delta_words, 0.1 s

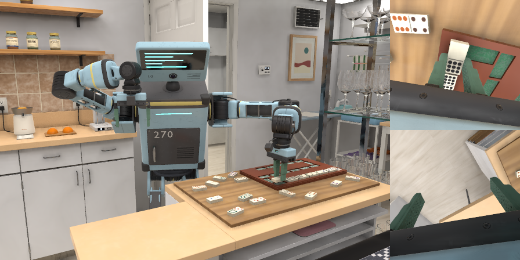R -249 208 1252, 0 100 0, 99 0 11, 110. L 334 415 1203, 0 100 0, -49 0 87, 26. Base. Camera 470, 0 18 98, 100 1 0

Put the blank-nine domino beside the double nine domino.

R right 0 L right 4 down 1 away 2 tipaway 0 close 11 B500500500
